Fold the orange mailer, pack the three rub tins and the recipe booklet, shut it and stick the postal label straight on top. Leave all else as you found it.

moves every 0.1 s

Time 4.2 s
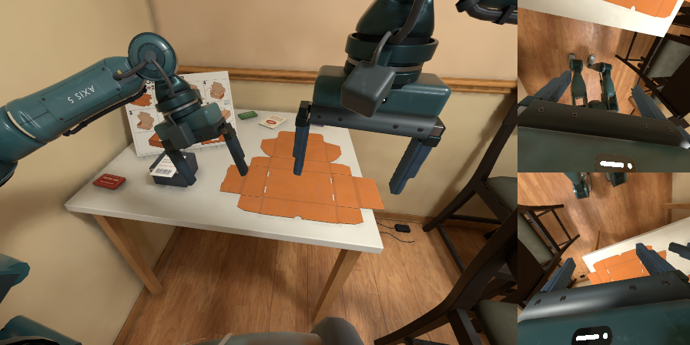C540 R529549304500600500404500530110e597505272 L483572330532593481591465480110e401546311 E517540

L519506512505504510500e526480520
L516505511506504511500e525479516
L512503511507503510500e521480512
L509502512507502510500e519478509
L506502511506501509500e517482507
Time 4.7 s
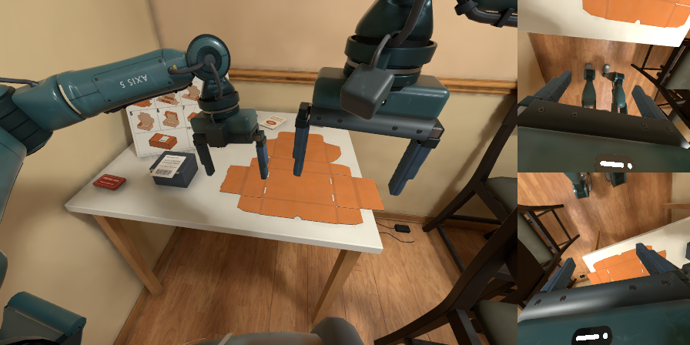C540 R529550304500600500405500530110e597506273 L491575336514598489595484472110e414535320 E517540

L504500510506500508500e515484505
L503499508505500506500e512484503
L502499507504501505500e509488502
L501499505503501503500e505493501
L500500503501500502500
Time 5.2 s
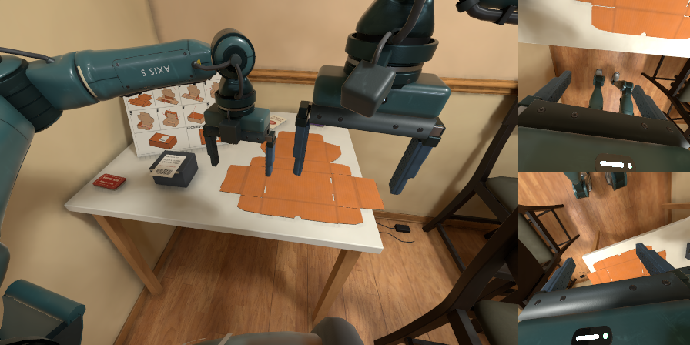C540 R529549304500600500405500530110e597505273 L493575341500600499595499469110e420527321 E517540

hold
hold
hold
B501501500
B505505500
B510510501
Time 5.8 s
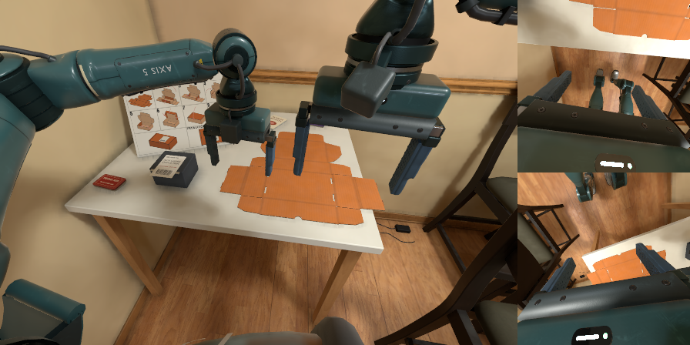C540 R529549304500600500405500530110e597505273 L492575341500600499595500470110e420527322 E517540

B516515502
B520520502
B524524502
B528528502
B531531502
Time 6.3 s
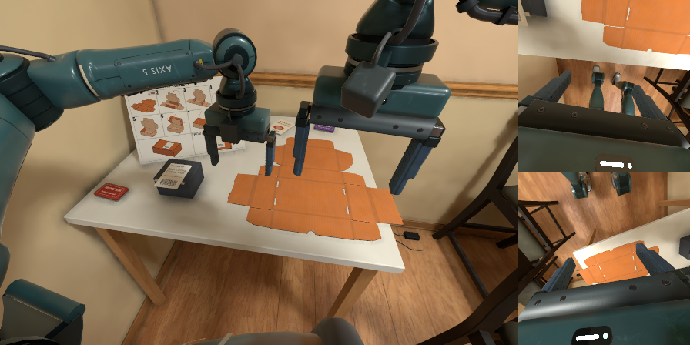C540 R530549304500600500405500530110e597505273 L493575341500600499595500470110e421527322 E517540

B534533503
B536535503
B537536503
B536537503
B537537504
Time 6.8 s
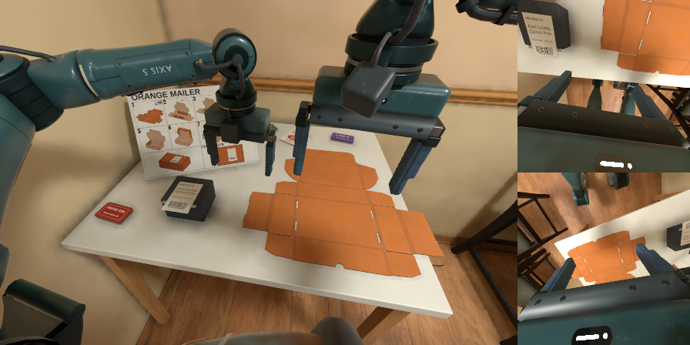C540 R529549304500600500405500530110e597505272 L492575341500600499595500470110e420527321 E517540

B536536503
B534534503
B532532503
B530528503
B526525502
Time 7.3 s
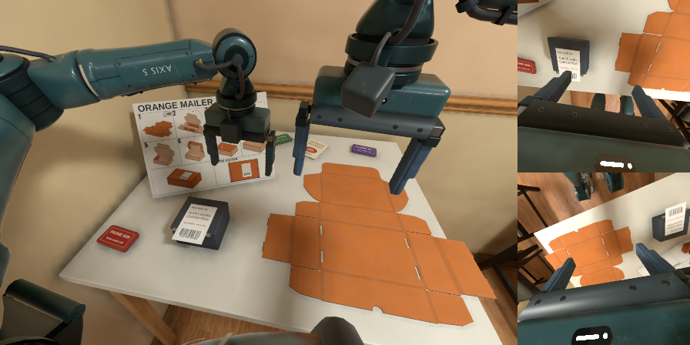C540 R530549304500600500405500530110e598505272 L493575341500600499595500470110e421527321 E517540

B522522501
B517517501
B513512501
B507507501
hold
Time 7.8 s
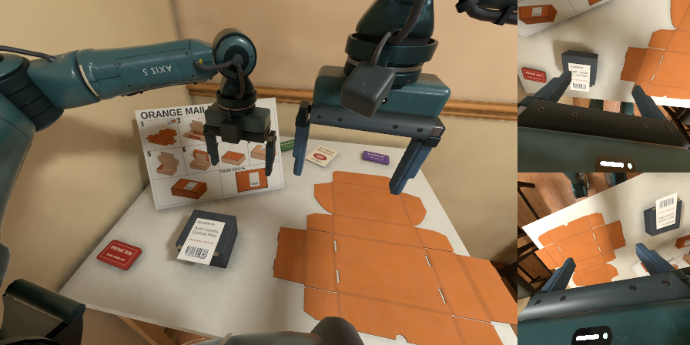C540 R530549304500600500405500530110e597505272 L493575341500600499595500470110e421527321 E517540

hold
hold
hold
hold
hold
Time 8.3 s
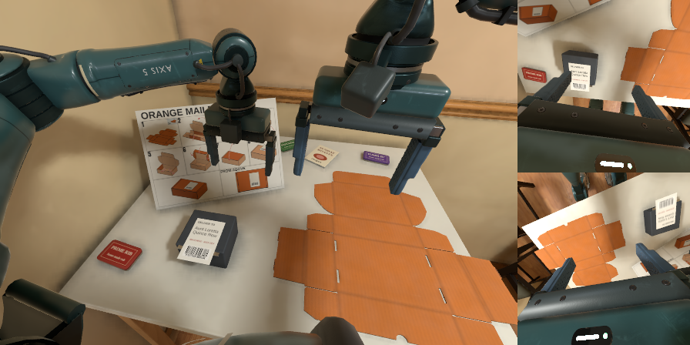C540 R530549304500600500405500530110e597505272 L493575341500600499595500470110e421527321 E517540

hold
E497501
E479506
E451515
E426522
E417525
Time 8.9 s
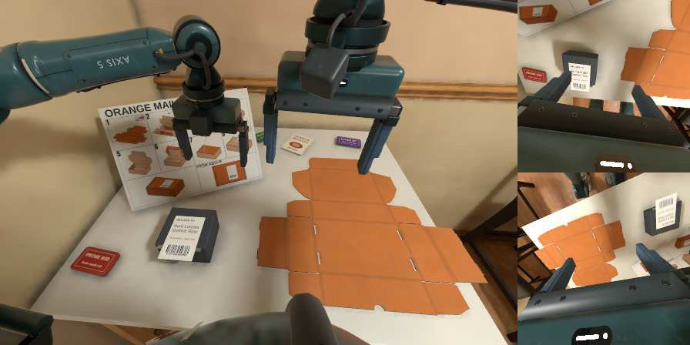C542 R520548307500600500402500518110e592505284 L479574340500600499598500481110e410526312 E511542

E432521
hold
hold
hold
hold
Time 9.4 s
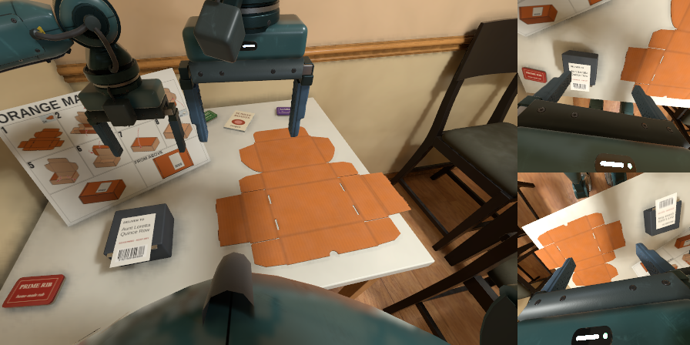C547 R498547310500600500400500490110e573503308 L449572330500600499600500509110e391524284 E494547

hold
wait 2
R513511511500515500495 L517514511500499499490
R527521522500531500489 L533529522500498498480
R534526528500537500500 L541535527501497499500
R533525528500537500493 L541534527501497499479
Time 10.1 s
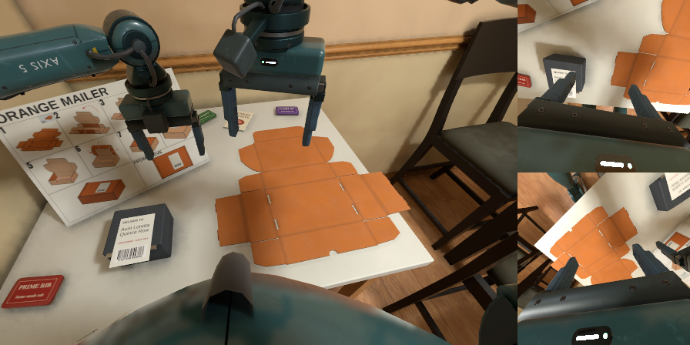C547 R507554318500600500404500527099e581506307 L461582337502600499599499512092e400529292 E494547

R531524526500536500500e527509493 L539533526501497498500
R532525526500536500495e525509493 L539535527501497497487
R532525526500536500500e523510493 L540535527501497498500
R531525526500536500495 L539534526502497498490
R532525527501536500500 L537536524502497498500
